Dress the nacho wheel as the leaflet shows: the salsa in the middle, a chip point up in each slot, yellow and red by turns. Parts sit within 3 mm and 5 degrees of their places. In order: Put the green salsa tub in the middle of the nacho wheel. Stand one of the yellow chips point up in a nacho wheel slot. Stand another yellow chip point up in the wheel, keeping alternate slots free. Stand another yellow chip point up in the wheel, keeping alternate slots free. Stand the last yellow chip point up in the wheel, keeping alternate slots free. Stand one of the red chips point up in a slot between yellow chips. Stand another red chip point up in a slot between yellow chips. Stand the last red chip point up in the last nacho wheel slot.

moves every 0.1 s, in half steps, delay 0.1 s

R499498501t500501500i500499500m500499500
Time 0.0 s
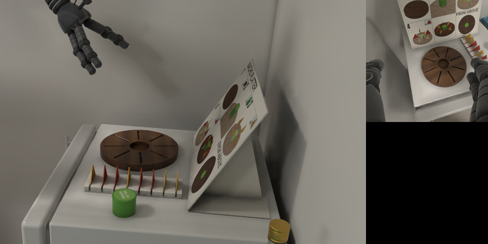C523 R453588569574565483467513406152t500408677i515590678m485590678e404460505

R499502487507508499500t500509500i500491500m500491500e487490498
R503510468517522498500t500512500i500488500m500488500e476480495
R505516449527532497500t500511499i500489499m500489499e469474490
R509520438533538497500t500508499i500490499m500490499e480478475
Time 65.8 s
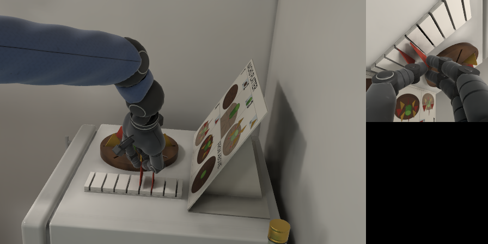C523 R487630497496583556428459556000t500490676i515507678m485508678e417527372

R516472572499456501500
R520480584499448501500
R519486586499448501500
R517490584500448500500e576478634
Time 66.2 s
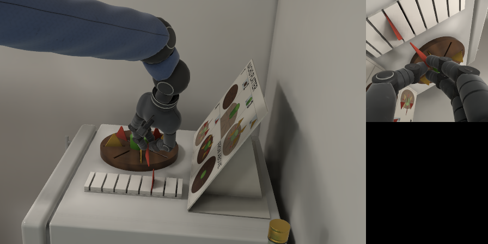C523 R490626510480583552416458534000t500490676i515507678m485508678e428521388

R517496584500448500500e576496639
R516508580499450501500e571510641
R515518573499452501500e562514646
R510524553497458500500e545506630
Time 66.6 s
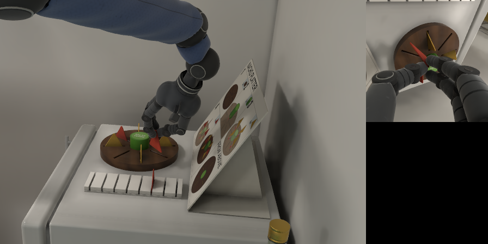C523 R493626527461583540409458499000t500490676i515507678m485508678e444519418

R503526533499466499500e529494609
R498518513499480499500
hold
R500498500
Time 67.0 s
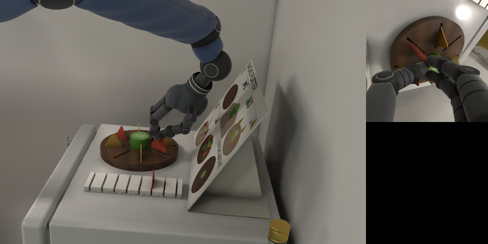C523 R495631534452583529413457477000t500490676i515507678m485508678e450518439

hold
hold
hold
R497504503
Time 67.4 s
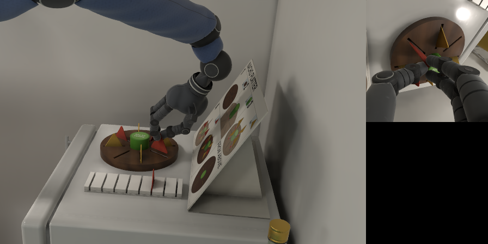C523 R495631534452583528412458477000t500490676i515507678m485508678e450518440

R497510500
R497512500
R499512501
R497512503
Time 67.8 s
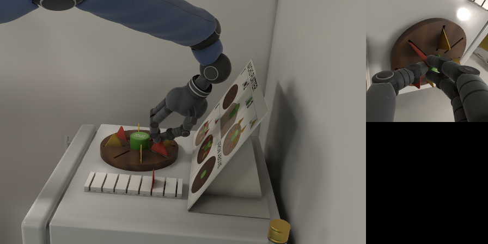C523 R495633534452583528412458477000t500490676i515507678m485508678e451520440

R497514503
R499512501
R499510501
R497504503501500499500
